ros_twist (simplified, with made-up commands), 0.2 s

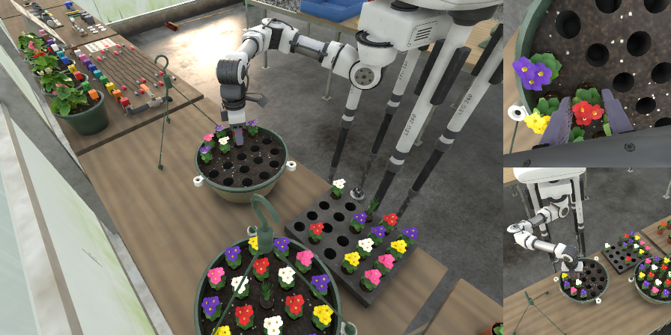R 716 -4 998, -1 0 -100, 26 97 0, 39. Base. Camera 910 635 1557, -23 -64 -73, -92 39 -5

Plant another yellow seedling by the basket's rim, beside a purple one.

twist: {linear: {x: 0.000, y: 0.002, z: 0.050}, angular: {x: 0.00, y: 0.00, z: 0.00}}
gripper: {position: 0.039}
cmd_vel: {linear: {x: 0.000, y: 0.000}, angular: {z: 0.00}}
